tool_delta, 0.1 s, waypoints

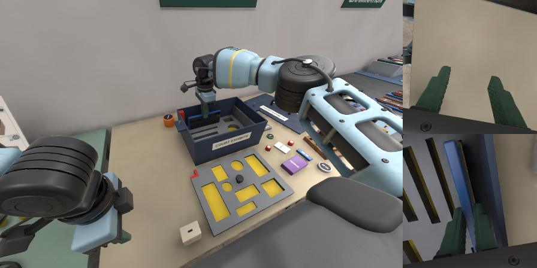R 15 360 520, 0 100 -1, -38 1 92, 11. L -173 351 84, 0 100 0, -40 0 92, 49. Base. Head -23 43. Camera 1306, 0 68 73, 100 0 0

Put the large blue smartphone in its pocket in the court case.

R502501506500501500489 L500500500500500499500 B500500500 E501500
